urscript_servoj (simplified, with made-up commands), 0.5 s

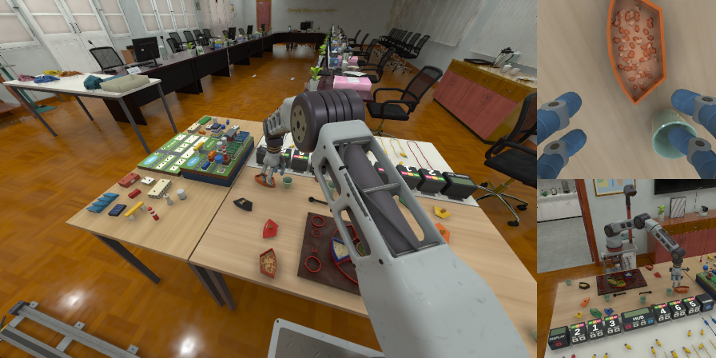R joints -29 64 60 0 57 50, 885 357 81, -1 -1 -100, 94 -35 0, 74, tips 18 -45 146, 18 45 146, -18 45 146, -18 -45 146. Torso joints 477. Base. Head 15 42. Camera 258 212 654, 71 19 -67, 26 -97 0
servoj([-0.5119, 1.1164, 1.0399, -0.0059, 0.9988, 0.8741])
rq_move(105)
set_thumb([0.018, -0.045, 0.146])
set_index([0.018, 0.045, 0.146])
set_middle([-0.018, 0.045, 0.146])
set_ring([-0.018, -0.045, 0.146])
set_torso([0.477])
set_base([0.000, 0.000, 0.0000])
set_head([0.2640, 0.7404])

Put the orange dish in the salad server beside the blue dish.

servoj([-0.5365, 1.3469, 0.5803, -0.0075, 1.2205, 0.7664])
rq_move(104)
set_index([0.018, 0.046, 0.146])
set_middle([-0.018, 0.046, 0.146])
set_base([0.000, 0.000, -0.0002])
set_head([0.2650, 0.7391])
